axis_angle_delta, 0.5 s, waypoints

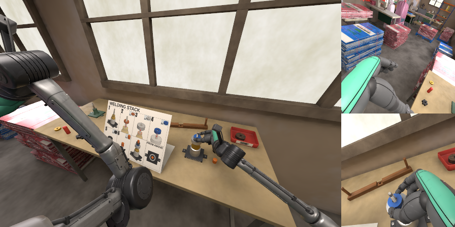R 574 -58 142, 43 72 -54, 85 -52 -1, 20, tips 15 20 125, 15 66 126, 7 45 63, -10 42 56, -22 41 51. L 345 476 425, 60 52 -60, 65 -76 0, 96, tips 15 12 123, 21 -106 124, 4 -106 125, -13 -107 122, -28 -104 102. Base. Camera 125 14 567, 83 14 -54, 15 -99 -1

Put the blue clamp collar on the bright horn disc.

right position: -0.1 -0.2 -0.4; rotation: -0.66 -0.34 -0.67 0.1; gripper: 2.2; thumb: 0.0 -0.1 0.0; index: 0.0 0.1 0.0; middle: 0.0 0.0 0.1; ring: 0.0 -0.1 0.0; little: 0.0 -0.1 0.0
left position: 0.0 0.0 0.0
base: 0.0 0.0 0.0
